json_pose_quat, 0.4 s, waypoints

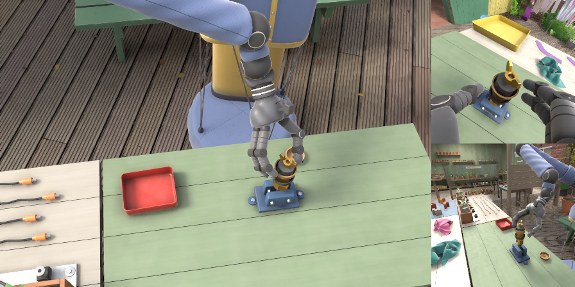R 703 85 187, 70 34 -63, 59 -78 22, 78, tips 0 -51 176, 15 49 178, -15 49 178. Camera 1254 -60 1171, -52 -3 -86, -8 100 1
{"arm": {"position": [0.703, 0.085, 0.187], "rotation": [0.037, -0.840, -0.330, -0.429], "gripper": 0.078, "thumb": [0.000, -0.051, 0.176], "index": [0.015, 0.049, 0.178], "middle": [-0.015, 0.049, 0.178]}}

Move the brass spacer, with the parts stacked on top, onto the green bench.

{"arm": {"position": [0.714, 0.090, 0.175], "index": [0.015, 0.050, 0.178], "middle": [-0.015, 0.050, 0.178]}}
